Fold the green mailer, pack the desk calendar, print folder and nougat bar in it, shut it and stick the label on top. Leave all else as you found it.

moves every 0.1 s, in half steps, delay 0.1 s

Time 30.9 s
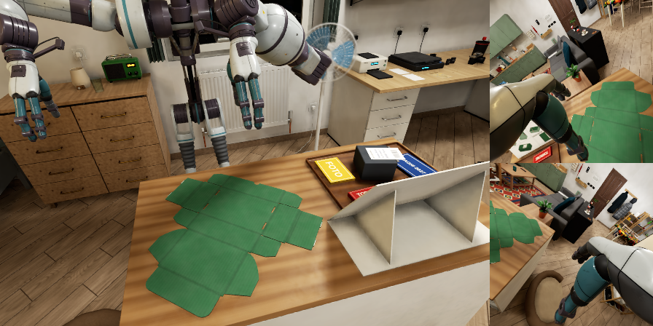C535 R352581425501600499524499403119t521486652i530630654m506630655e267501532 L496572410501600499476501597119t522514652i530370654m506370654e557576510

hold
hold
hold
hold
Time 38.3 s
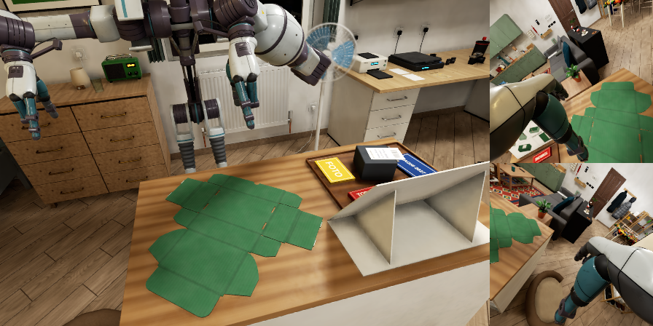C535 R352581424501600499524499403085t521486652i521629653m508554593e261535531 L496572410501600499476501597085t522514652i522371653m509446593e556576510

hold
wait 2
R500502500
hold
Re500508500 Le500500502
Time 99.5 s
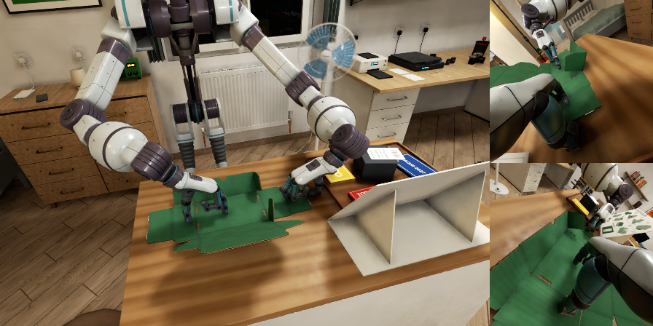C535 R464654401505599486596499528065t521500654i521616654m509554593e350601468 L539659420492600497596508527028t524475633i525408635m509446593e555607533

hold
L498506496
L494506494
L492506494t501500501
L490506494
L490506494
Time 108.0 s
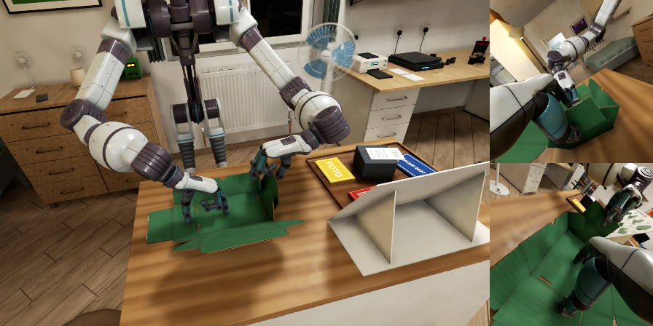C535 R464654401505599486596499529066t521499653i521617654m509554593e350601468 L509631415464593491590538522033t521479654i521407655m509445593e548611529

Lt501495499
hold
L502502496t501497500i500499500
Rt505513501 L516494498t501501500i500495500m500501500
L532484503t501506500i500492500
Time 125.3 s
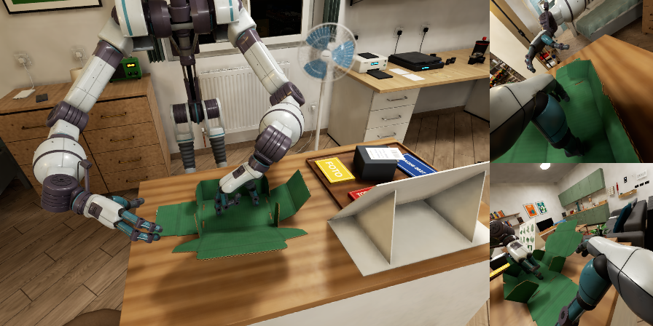C535 R427643388573554542556487418119t522468641i530647641m506650640e325610486 L485654408499600499594501533071t518506652i521384655m509446591e537613521

R526530470528492488500t500505503i500496502m500497501
R530530474526492490500t500512506i500491504m500495501
R534528479522492492500t500511506
R542524487516494494500t500492496i500506498m500503500
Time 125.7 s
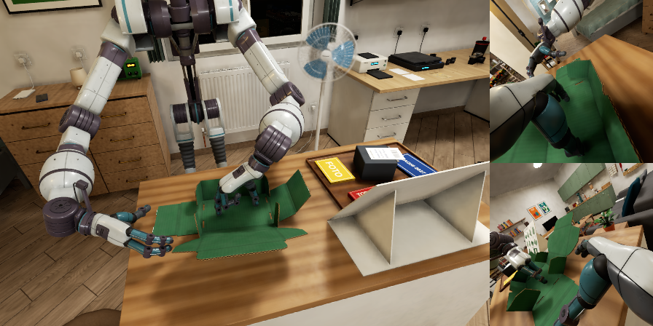C535 R432647384574540554560497420119t522473644i530643643m506647641e338610479 L485654408499600499594501533071t518506652i521384655m509446591e537613521

R550520495508498498500t500489495m500504500e544496483
R558520503e528504494
R558516507e526508500
R556518509e524512504
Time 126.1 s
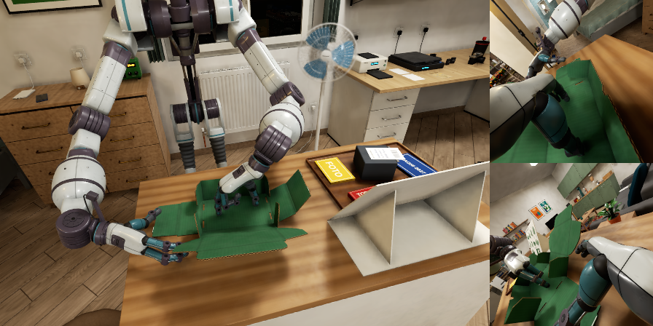C535 R444651384573534559563501422119t522467641i530648641m506649642e351610475 L485654408499600499594501533071t518506652i521384655m509446591e537613521

R550514507e518512504
R538516519500504500500e498520516
R521512532498508498500e465532535
R507506540498512498500
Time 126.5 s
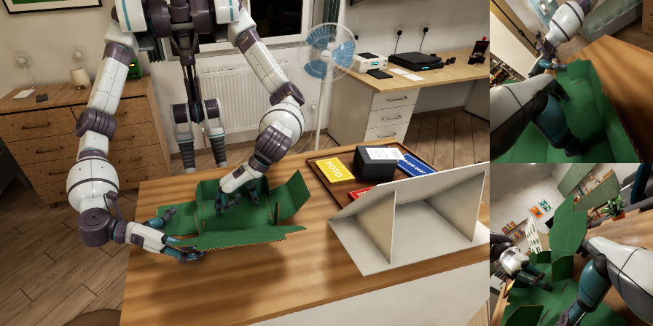C535 R453653387574534559562501422119t522467641i530648641m506649642e352612476 L485654408499600499594501533071t518506652i521383655m509446591e537613521

R503508544498514498500
R505504542498516498500
R507504538498516498500
R507504536498516498500
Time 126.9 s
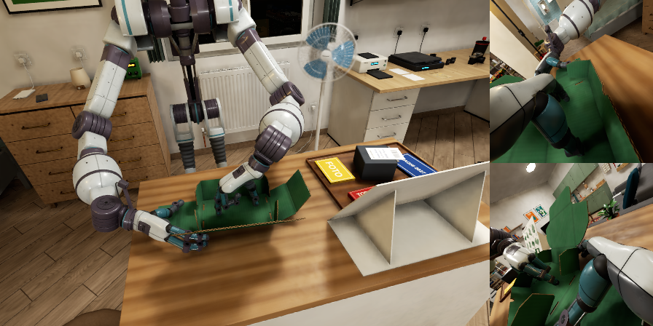C535 R454653396579534550554499416119t522467641i529649641m506649642e341619487 L485654408499600499594501533071t518506652i521383655m509446591e537613521

R507504532498518496500i501500500
R510504526500518498500
R510504518500516498500
R510502510498516498500i500498501
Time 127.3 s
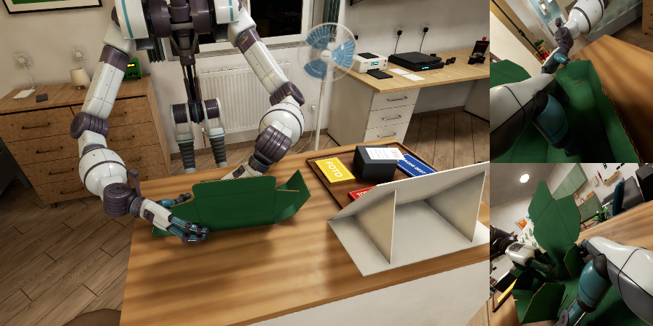C535 R456653403586534538541498409119t522466641i530650640m506649642e331624497 L485654408499600499594501533071t518506652i521383655m509446591e537613521

R512502508498516498500
R512502506498518500500
R512502506498518500500i501498501e476494510
R510502506498516498500e478492504
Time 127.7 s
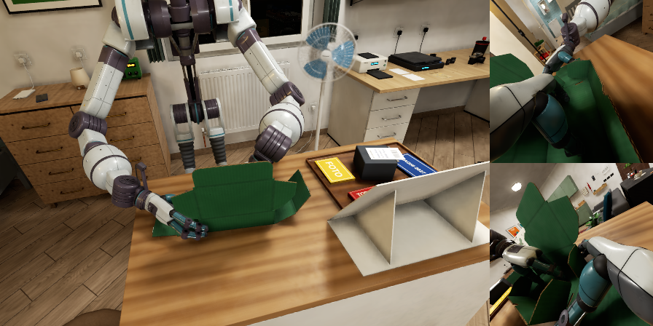C535 R458653404590534528531496405119t522466641i529650640m506649642e327625500 L485654408499600499594501533071t518506652i521383655m509446591e537613521

R510504504500514498500i501498501e480490500
R510504502500514500500i501498501e482482492
R510504500500514502500
R506502500500512500500e478468478
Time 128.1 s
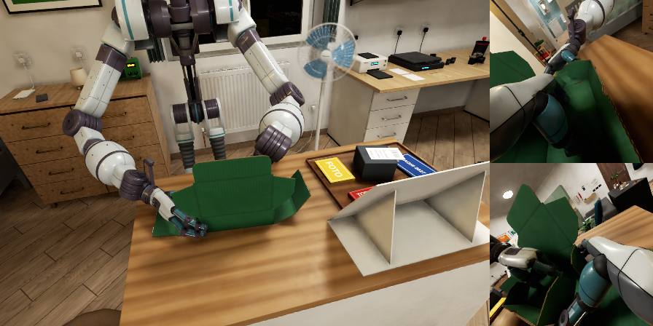C535 R460653405593534516518496402119t521466640i530649640m506649642e321620499 L485654408499600499594501533071t518506652i521383655m509446591e537613521

R506502500502508500500e486476482
R506502498504504502500t501501500e494488490
R504498494506502502500
R504498494510502502500
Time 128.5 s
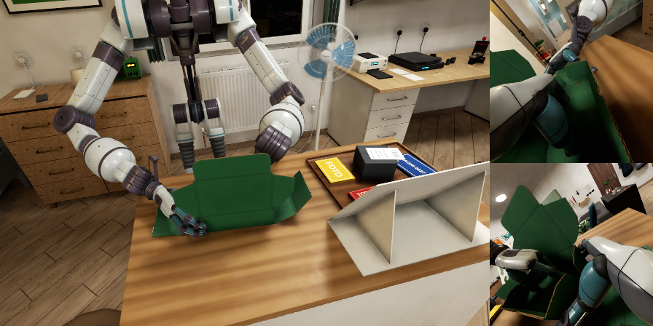C535 R461652405593534512514497401119t520466641i530649640m506649642e319617496 L485654408499600499594501533071t518506652i521383655m509446591e537613521

R504498492510500502500i500498502
R502498492510500504500t502500500
R502498492510500504500
R502500494508500502500
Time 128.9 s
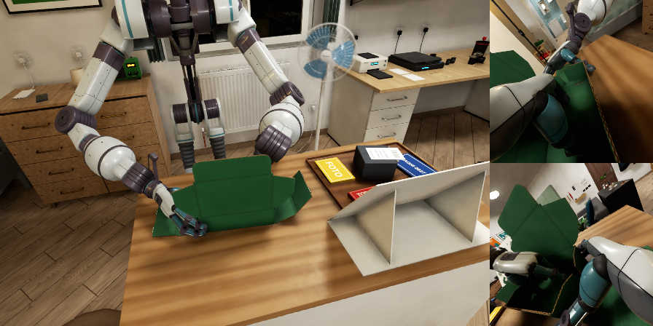C535 R461651405593535513513503401119t521467641i530649641m506649642e320618497 L485654408499600499594501533071t518506652i521383655m509446591e537613521

R502502494504500502500i500498500
hold
Rt502499499
R500504496
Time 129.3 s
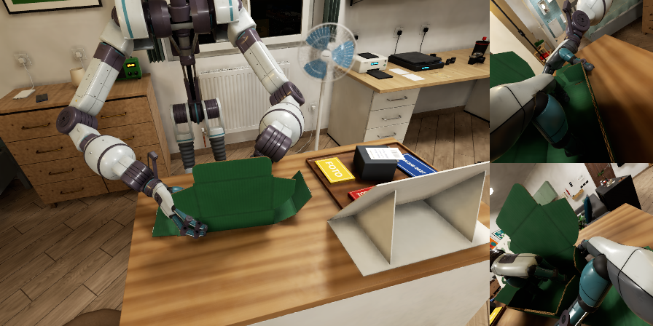C535 R462650405592535514513506401119t521467641i530647641m506649642e321618497 L485654408499600499594501533071t518506652i521383655m509446591e537613521

Rt501502501i500501500 L498528502
Rt502506503i500499501m500498501 L498524502
Rt501509505i500496502m500497501 L498518502
Ri500494503m500497501 L498508502
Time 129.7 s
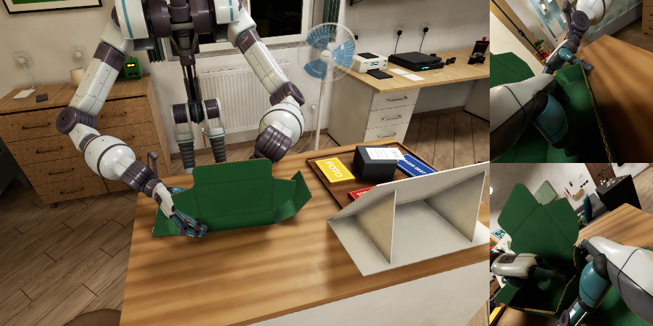C535 R462650404592535514513507401119t521469642i530648641m506648642e321618497 L485654408499600499594501533071t518506652i521383655m509446591e537613521

Rt500505502 L498498502
Rt500503501i500497501 L498486502t503496501
L500482500t501499501i500499500m500500502
Rt499500500i500500501m500500501
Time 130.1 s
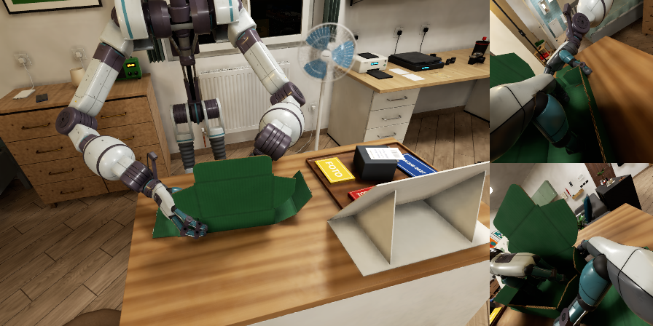C535 R462650404592535514513507401119t521473643i530644643m506646643e321618497 L485652408499600499594501534067t521502653i521383655m509446592e538613521

Rt500499499i500501500 L500504502m500500501
Rt500498499
Rt501499500i500499501
R500500500 L500500500
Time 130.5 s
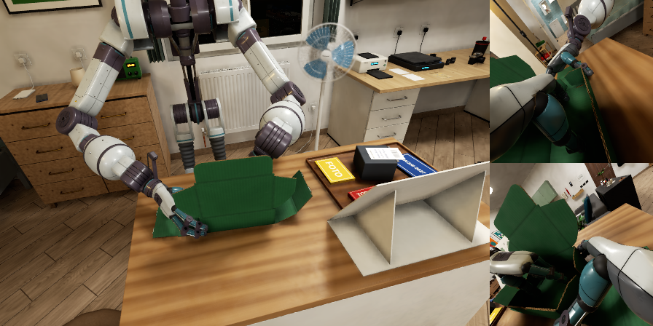C535 R462650404592535514513507401119t521471642i530646642m506646644e321618497 L485651408498600499594502534068t521502653i521382655m509446593e538612521

hold
Ri500499500
R500506504500500498500i500500499 L500506504
R498504504 L498504506500500498500
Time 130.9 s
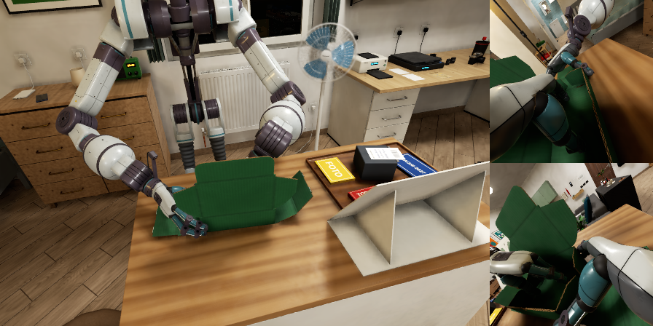C535 R462649404593535514513506401119t522470642i530646643m506646644e321618497 L485651408498600499594502534068t521502653i521382655m509446593e538612521

R498504504500500498500t500501500
Ri500500501 L500502504
L500504502
hold
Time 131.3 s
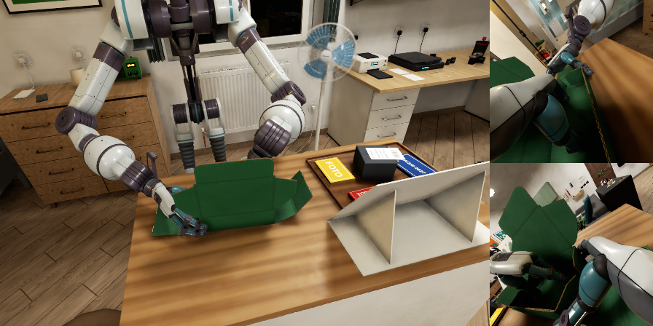C535 R462649404593534514513506401119t522470642i530647642m506646644e320618497 L485650409499600499594501534068t521502653i521382655m509446593e539612521

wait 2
R500502502 L500502502
R498502506 L498500504
hold
L500502504
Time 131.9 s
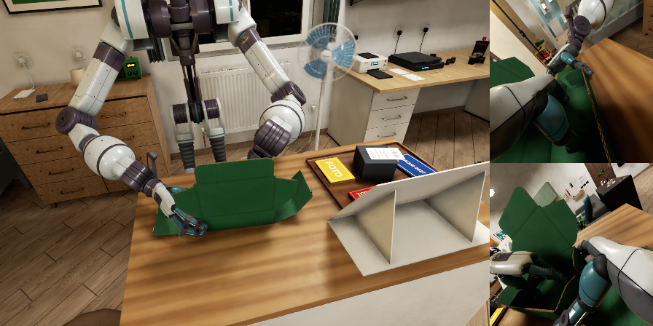C535 R461650405593534514513506401119t522470642i530647643m506646644e320618498 L485650409499600499594501534068t521502653i521382655m509446593e539612521

hold
hold
L504488498502506500500i500501500
L510472496502512500500t500496500i500504500
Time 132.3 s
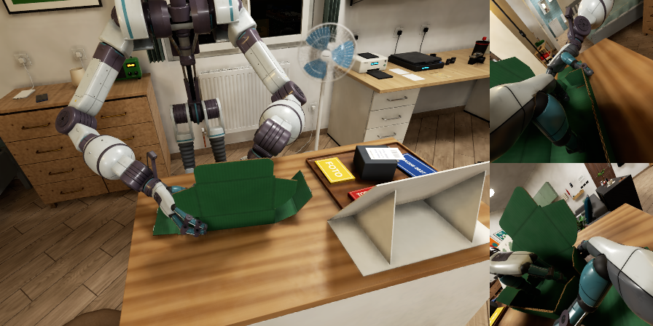C535 R461650405593534514513506401119t522470642i530647643m506646644e320618498 L485650410499600499594501533068t521502653i521382655m509446593e539612521

L518452496500518500500t500493500i500507500
L524444498500520502500t500490500i500509500
L528434498500516508500t500490500i500510500
L530430500500510514500t500490500i500511500
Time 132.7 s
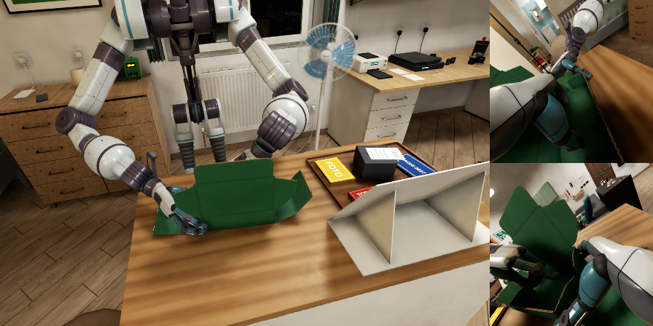C535 R461650405593534514513506401119t522470642i530647643m506646644e320618498 L488641409499600499597501523057t521495653i521389655m509446593e540607518

L536430503498506516500t500490500i500511500
L544436503498506518500t500491500i500510500
L560456503498506522500t500491500i500505500
L574478505498504522500t500498500i500504500
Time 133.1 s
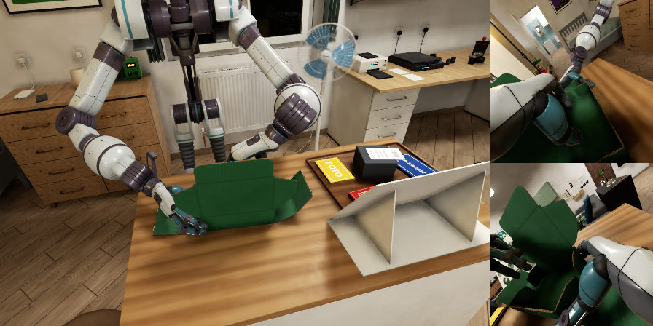C535 R461650405593534514513506401119t522470642i530647643m506646644e320618498 L496625409486599497598515516036t521482654i521404655m509446593e545602517

L584496507498504522500t500498500i500502500
L588502509498504522500i500503500
L588504509500502522500t501493499i501508499m500500497
L586506509500502518500t500499500i500501500m500499500
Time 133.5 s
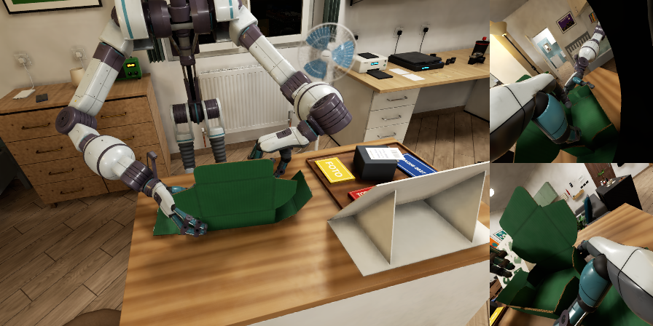C535 R461650405593534514513506401119t522470642i530647643m506646644e320618498 L513623411469595495594531512031t521478653i522407655m509446593e549602521

L590510509500502512500i500498500m500500501
L594514509500500506500t500502500
L598516512500500504500
L596518512
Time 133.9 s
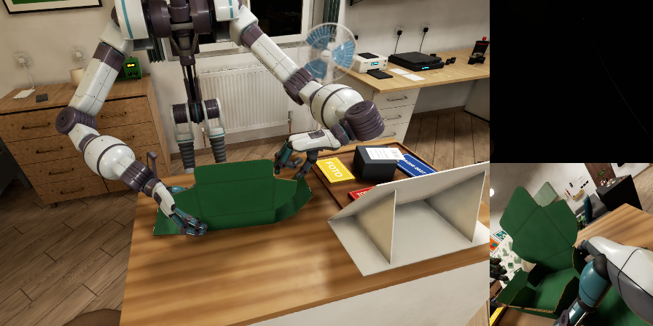C535 R461650405593534514513506401119t522470642i530647643m506646644e320618498 L532625413461592495591539512030t521477653i522407655m509446593e553597521

L588520511500500500500
L576522507500500500500
L554538507500500500500
L532552503500500500500
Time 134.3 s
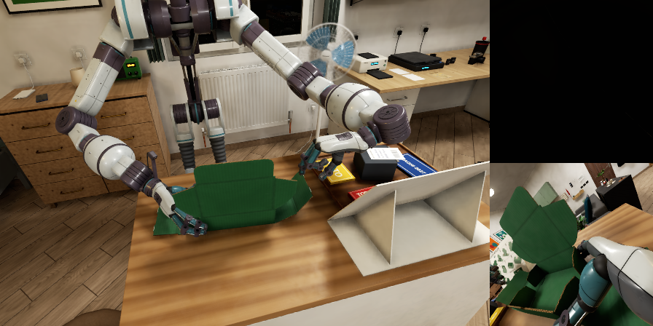C535 R461650405593534514513506401119t522470642i530647643m506646644e320618498 L548629415459591495590541511031t521477653i522407655m509446593e555593519

L514562502502500500500
L502556500
R500498500 L486538498e494506498
L474518496500500500500
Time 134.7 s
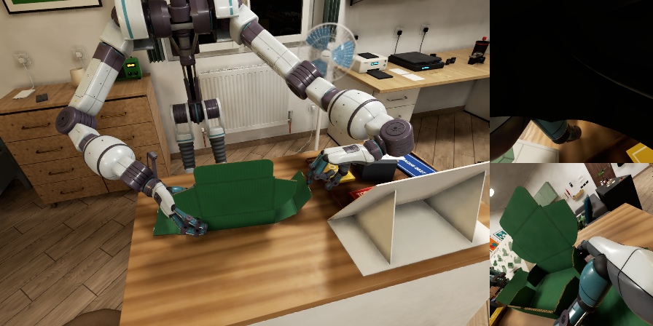C535 R461650405593534514513506401119t522470642i530647643m506646644e320618498 L552641416458590495590543512030t521477653i522408655m509446593e552591515

L472500498498500504500
L472496498498500508500i499499500
L476492498498500512500
L476488496498500518500i500499500
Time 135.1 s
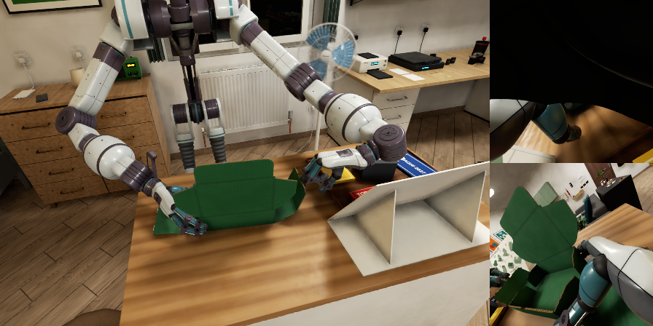C535 R461650405593534514513506401119t522470642i530647643m506646644e320618498 L547641415455589494589545511030t521477653i522407655m509446593e551594516

L464488495498500522500
L450494495498500522500
L446498495498500516500
L456500495500500512500
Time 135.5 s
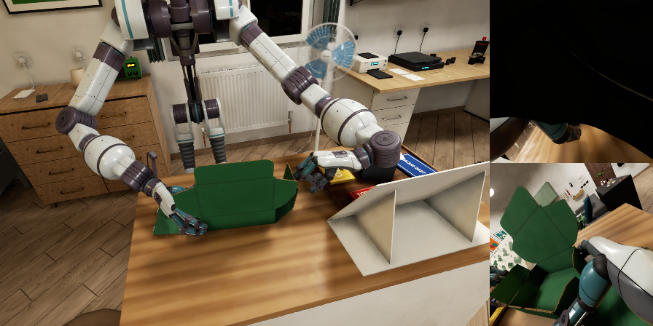C535 R461650405593534514513506401119t522470642i530647643m506646644e320618498 L539639414443582493581557510031t521477653i522407655m509446593e548597516

L472498496
hold
hold
Li499499500
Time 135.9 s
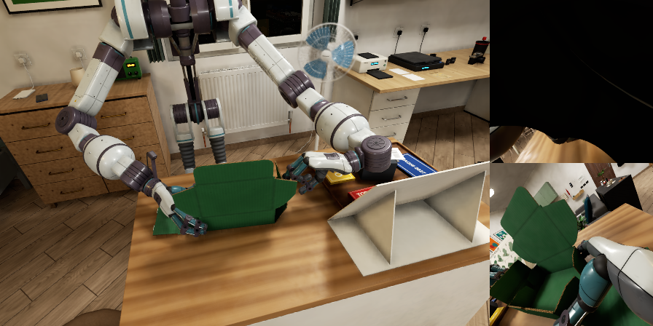C535 R461650405593534514513506401119t521470642i529647643m506646644e320618498 L533638413439579493578561510031t521477653i522407654m509446593e545600516

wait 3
L500500500
hold
hold
Rt499503501i501497501
Rt499507503i501494502m500497501 Li499498501
Rt500511505i500491504m500496502
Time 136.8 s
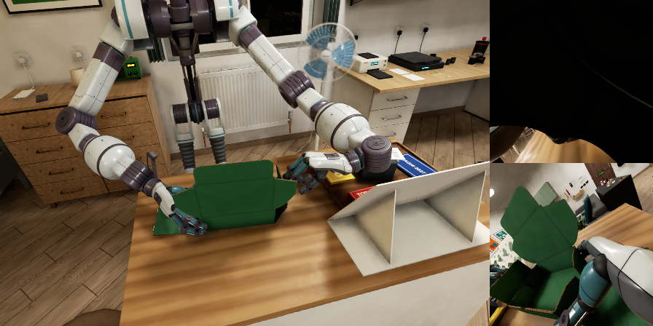C535 R461650405593534514513506401119t521471642i530647643m506646644e320618498 L533638413439579493578561510031t521477653i522407654m509446593e546600516

Rt501512505i500492504m500496502
Ri500493503m500497501
hold
Rt500504502i500497502m500497501 Li500500499
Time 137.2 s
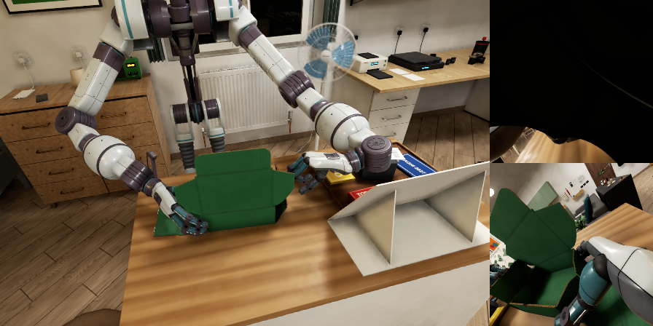C535 R461650405593534514513506401119t521478646i530640646m506642646e320618498 L533638413439579493578562510031t521477653i521406655m509446593e546600516

Rt500502501i500499501
Rt501500500i500500501m500499501
Rt501499500m500499501
Rt501498500i500501500
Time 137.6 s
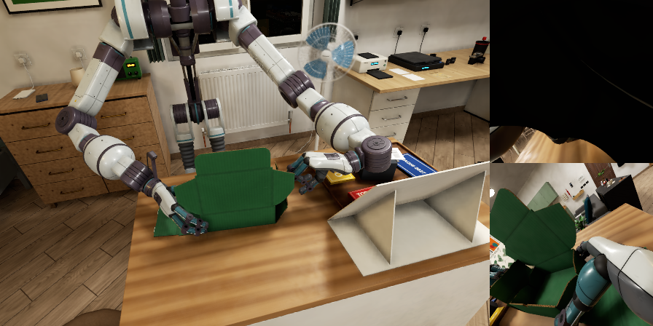C535 R461650405593534514513506401119t521478646i530641646m506642646e320618498 L533638413439579493578562510031t521477653i522407654m509446593e546600516

Rm500499501
hold
Rt500499500m500500501
hold
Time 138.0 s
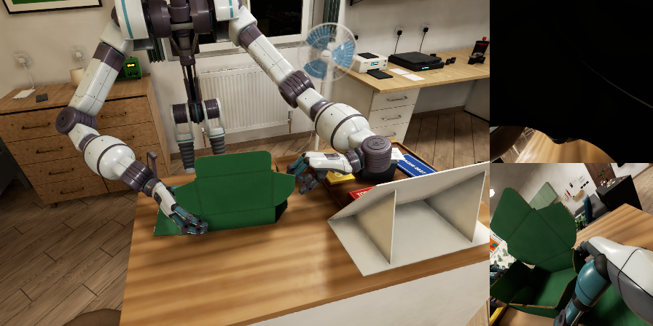C535 R461650405593534514513506401119t521476646i530642646m506642647e320618498 L533638413439579493578562510031t521477653i522407654m509446593e546600516

R502498500
Rt501501500
hold
R500498500
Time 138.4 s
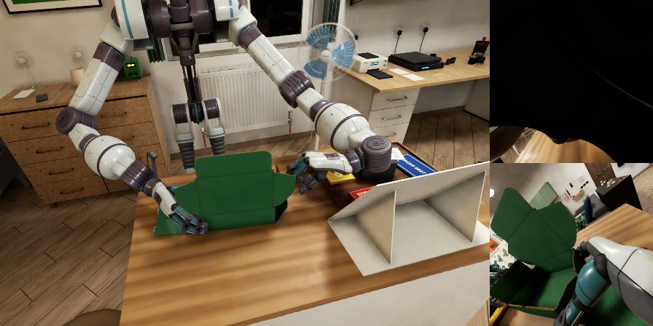C535 R461649405593534514513506401119t521474645i529642646m506642647e320618498 L533638413439579493578562510031t521477653i522407654m509446593e546600516

hold
Ri501500500 L496500498i499499501
L482498496500500502500
L466498493500500504500
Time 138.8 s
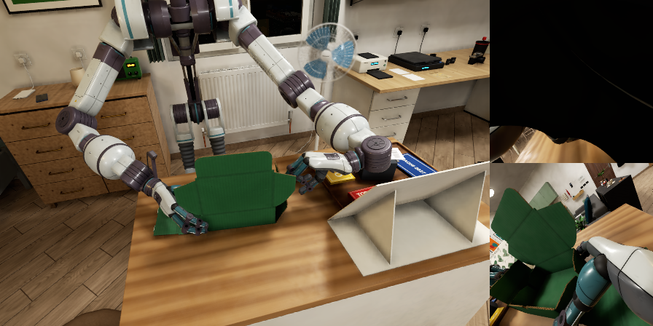C535 R461649405593534514513506401119t521474645i530643645m506642647e320618498 L532638413438578493578562510031t521477653i521407655m509446593e545601516

Ri500499500 L450498491500500506500
L440496491498502506500
L436496491e484524508
L442496493500500502500
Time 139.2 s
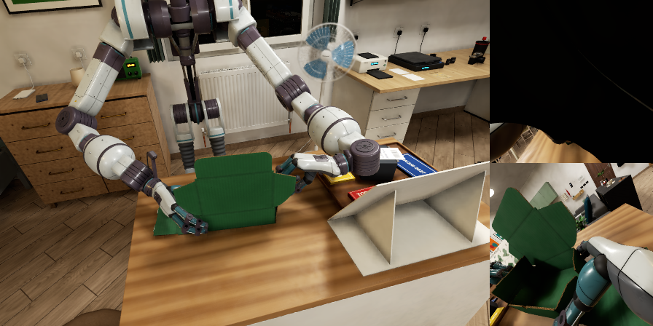C535 R461649405593534514513506401119t521474645i530643645m506642647e320618498 L522637411436576493576565509031t521477653i521407655m509446593e542604516

Rt500501500 L450498495500500498500i500499499
L454500495500500494500
L466504497502500484500
L480506498502498478500
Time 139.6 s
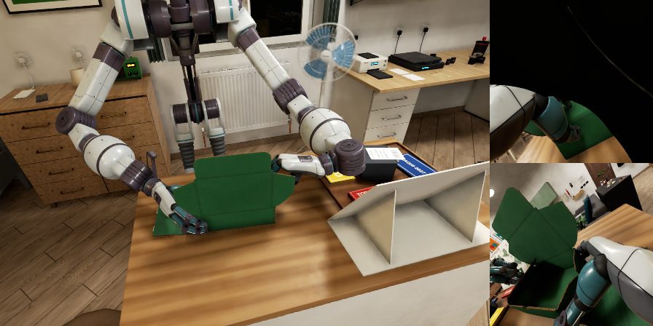C535 R461649405593534514513506401119t521474644i529643645m506642647e320618498 L511637410438579493578562509031t521477653i522407654m509446593e540608518

L490504500502500474500
L492506500502500470500
L490506500502500470500
L488506498502500470500
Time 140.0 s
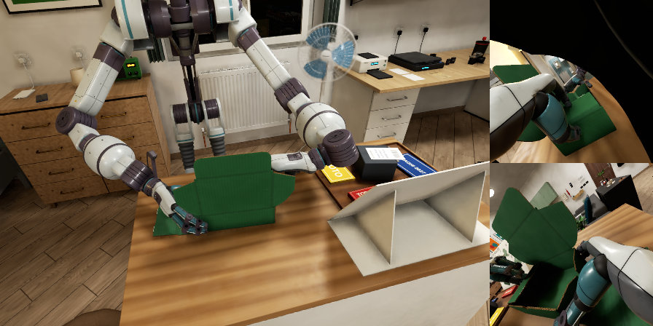C535 R461649405593534514513506401119t521474644i529643645m506642647e320618498 L510639410455589495589545510031t521477653i521406654m509446593e542608520

L490508498502500472500
L492508498502500472500
L494512500502500474500t500497500i500502500
L494512500502500476500t500494500i500505500m500500497
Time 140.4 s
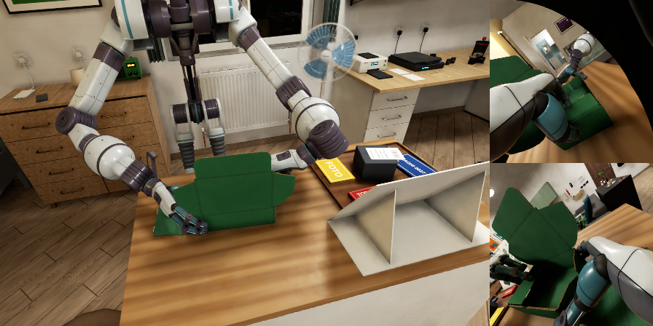C535 R461649405593534514513506401119t521474644i529643645m506642648e320618498 L509641410474597497596526511031t521477653i522406654m509446593e543606520

L494510500502500480500t500492499i501507499m500501496
L494508500502500484500t500496500i500504500m500501496
Lt500496500i500503500m500500496
Lt500497500i500501500m500500496
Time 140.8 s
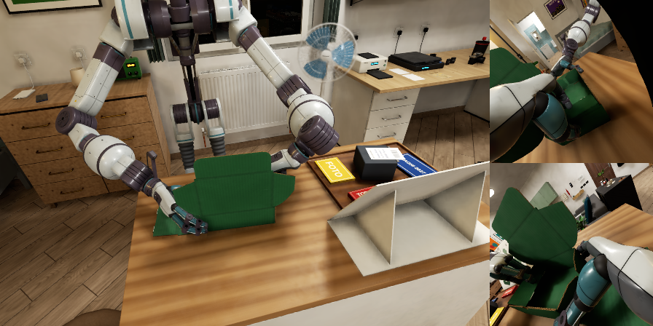C535 R461649405593534514513506401119t521474644i529643645m506642648e320618498 L508642410488599499599512512026t521475653i522410654m509447589e544605519

Lt501498500i500499500m500499497
Lt501499500m500499499
Lt501496499i500501500m500499502
L500506500500500498500t500494499i500503500
L502512500500500496500t500493499i500504500m500500502
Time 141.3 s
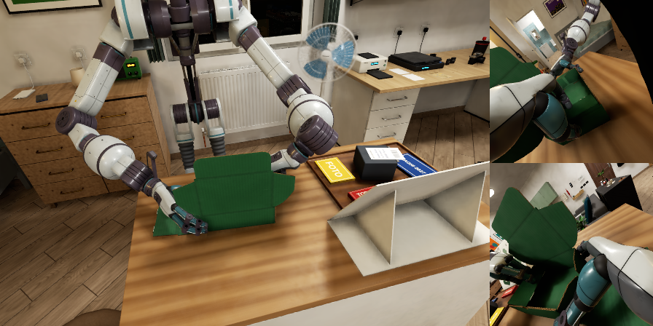C535 R461649405593534514513506401119t521474644i529643645m506642648e320618498 L508643410488599499599512512027t522475653i522410654m509445586e544605519

L502514502500500496500i500504500
L502514502500500496500t501494499i501505499e504496502
L502514502t501493499i501506499e504498502
L504514500500500500500t501492499i501506499e502500500
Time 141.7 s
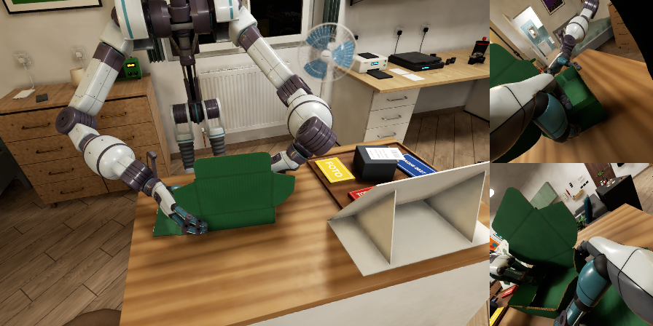C535 R461649405593534514513506401119t521474644i529643645m506642648e320618498 L509645410491600499599509512021t522471653i522413654m509446588e545604519

L504514502500500504500t500492499m500500499
L506506500t500491499i500506499
L506500500500500504500t501491498i501506499
L508502500500500506500t501491498i501508499m500500499
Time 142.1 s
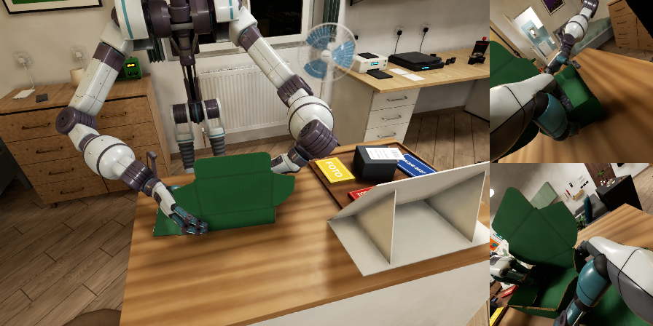C535 R461649405593534514513506401119t521474644i530643645m506642648e320618498 L510647410490599499599510512015t522466652i523417654m509446587e545605520

L508502502500500506500t501490498i501508499m500500499
L506500502500500504500t501490498i501508498m500500499
L506500500500500504500t500488498i501509498m500500499
L504500500500500506500t501488497i501509498m500500499
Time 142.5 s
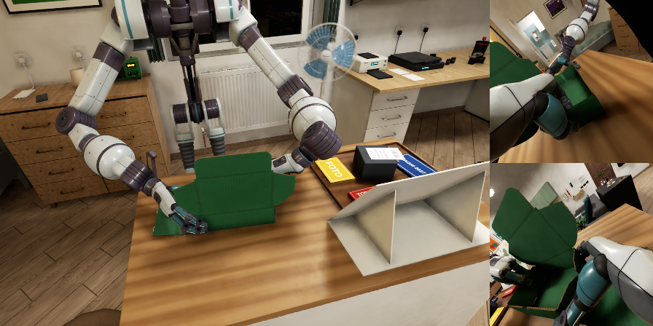C535 R461649405593534514513506401119t521474644i530643645m506642648e320618498 L511647411486599499598514512008t523462652i524423653m509445585e545605520

L502500500500500506500t501488497i501509498m500500499
L500500500498500504500t501487496i501511497m500500499
L500500500498500504500t501486496i502512496m500500499
L500498500500500504500t501485496i502513496m500500499
